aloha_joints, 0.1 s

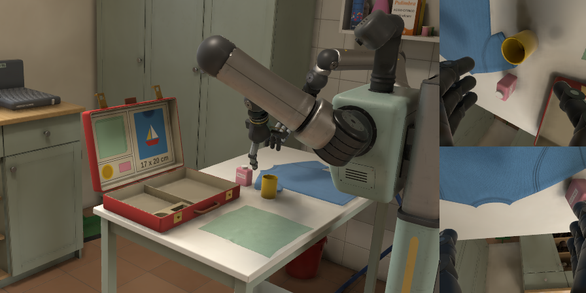R joints 144 67 -125 137 -79 4 71, 456 -316 183, 38 -2 -92, 7 100 1, 126, tips 0 -75 145, 23 74 147, 0 74 147, -23 74 147. L joints 124 25 -111 124 -39 11 102, 422 -63 166, 7 -48 -87, 9 87 -48, 90, tips 0 57 146, 23 -50 147, 0 -50 147, -23 -50 147. Torso joints 616. Base. Camera -326 1386 662, 52 -81 -28, -83 -55 6
[2.156, 0.439, -1.946, 2.170, -0.683, 0.190, 1.774, 0.71, 0.000, 0.057, 0.146, 0.023, -0.050, 0.147, 0.000, -0.050, 0.147, -0.023, -0.050, 0.147, 2.517, 1.166, -2.183, 2.392, -1.370, 0.065, 1.240, 1.00, 0.000, -0.075, 0.145, 0.023, 0.074, 0.147, 0.000, 0.074, 0.147, -0.023, 0.074, 0.147, 0.616, 0.000, 0.000, 0.000]

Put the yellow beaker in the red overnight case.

[2.177, 0.318, -1.936, 2.094, -0.748, 0.256, 1.822, 0.67, 0.000, 0.053, 0.146, 0.023, -0.050, 0.146, 0.000, -0.050, 0.146, -0.023, -0.050, 0.146, 2.517, 1.167, -2.184, 2.392, -1.370, 0.065, 1.239, 1.00, 0.000, -0.075, 0.145, 0.023, 0.074, 0.147, 0.000, 0.074, 0.147, -0.023, 0.074, 0.147, 0.616, 0.000, 0.000, 0.000]
